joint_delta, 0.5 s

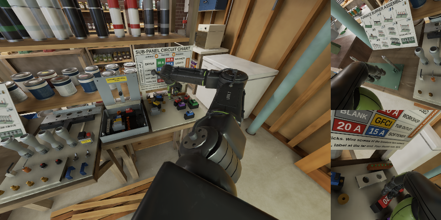R joints 48 98 -52 95 59 -88 96, 332 -663 944, 1 1 -100, -8 -100 -2, 46, tips 15 16 124, 24 77 125, 6 78 125, -10 40 66, -21 39 60. L joints 101 30 -68 84 67 -96 49, 574 137 1146, 0 0 -100, -100 0 0, 96, tips 15 12 123, 21 -106 124, 4 -106 125, -13 -107 122, -28 -104 102. Torso joints 377. Base. Head -61 40. Camera 63 -77 1356, 37 -67 -64, -88 -48 0

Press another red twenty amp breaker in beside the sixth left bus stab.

R499463518372492412577500t500500500i500500500m500500500r500500499l500500500 L500501500501500500500500 B500500500
